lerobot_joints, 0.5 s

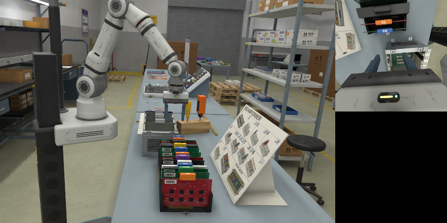R joints 47 19 120 1 42 -113, 361 -316 197, 1 1 -100, -91 42 0, 64. Torso joints 594. Base. Camera -250 -1379 549, 46 85 -26, 88 -46 5
{"j1.pos": 46.7, "j2.pos": 18.6, "j3.pos": 119.8, "j4.pos": 0.8, "j5.pos": 41.7, "j6.pos": -112.7, "grip.pos": 59, "t1.pos": 594.2, "forward.pos": 0.0, "left.pos": 0.0, "turn_left.pos": 0.0}

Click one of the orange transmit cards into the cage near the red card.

{"j1.pos": 55.3, "j2.pos": 26.6, "j3.pos": 111.7, "j4.pos": 0.2, "j5.pos": 41.6, "j6.pos": -120.9, "grip.pos": 59, "t1.pos": 594.2, "forward.pos": 0.2, "left.pos": 0.0, "turn_left.pos": 0.0}
